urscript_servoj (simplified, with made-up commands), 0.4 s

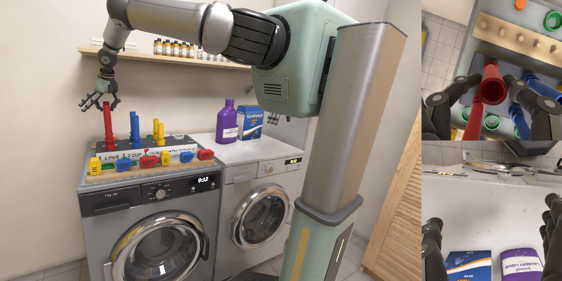R joints -25 111 19 142 -71 6 61, 327 -351 211, 0 0 -100, 0 100 0, 126, tips 0 -75 145, 23 74 147, 0 74 147, -23 74 147. L joints 108 38 -126 56 -57 16 -152, 747 438 240, 34 4 -94, 9 -100 -1, 24, tips 0 22 145, 23 -99 132, 0 -20 146, -23 -98 133. Torso joints 839. Base. Camera -304 613 409, 75 -58 -30, -59 -80 6
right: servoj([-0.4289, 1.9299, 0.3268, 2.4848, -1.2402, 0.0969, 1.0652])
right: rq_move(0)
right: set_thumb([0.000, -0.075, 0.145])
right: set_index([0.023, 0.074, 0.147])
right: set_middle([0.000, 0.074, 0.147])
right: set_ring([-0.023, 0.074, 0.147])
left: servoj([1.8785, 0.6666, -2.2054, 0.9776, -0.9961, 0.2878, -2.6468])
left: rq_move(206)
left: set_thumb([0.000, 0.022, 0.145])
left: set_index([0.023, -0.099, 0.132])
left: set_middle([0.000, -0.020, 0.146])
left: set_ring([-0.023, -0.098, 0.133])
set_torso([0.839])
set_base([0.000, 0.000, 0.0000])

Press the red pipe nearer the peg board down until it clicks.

right: servoj([-0.4269, 1.9275, 0.3252, 2.4875, -1.2417, 0.0951, 1.0661])
left: servoj([1.8974, 0.6643, -2.2069, 0.9735, -1.0119, 0.2985, -2.6530])
left: rq_move(237)
left: set_thumb([0.000, 0.017, 0.144])
left: set_index([0.023, -0.092, 0.137])
left: set_middle([0.000, -0.014, 0.145])
left: set_ring([-0.023, -0.093, 0.137])
set_base([0.000, 0.000, -0.0006])
